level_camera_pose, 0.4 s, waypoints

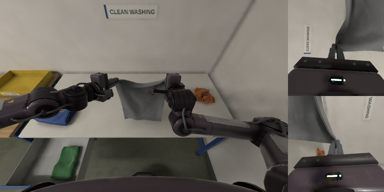R 113 360 397, -1 42 91, 0 -91 42, 3. L -137 360 396, 42 38 83, 1 91 -42, 5. Base. Head 0 50. Camera 1646, 0 77 64, 100 0 0
R528590349499542591500409542003 L466590349542538583501591458005 B500500500 E500500

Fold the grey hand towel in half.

R528593351499542591500409542005 L465593351542539582501590457007
